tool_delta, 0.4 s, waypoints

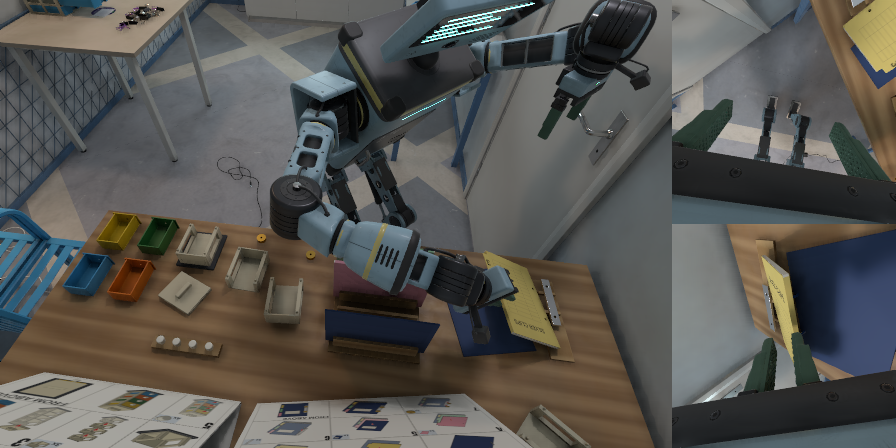R 358 663 344, 73 66 18, -66 75 -6, 19. L 510 468 679, 0 100 0, -79 0 -62, 110. Base. Camera 1583, 1 78 63, 100 -2 0

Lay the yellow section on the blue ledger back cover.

R501515511499500500545 L500500500
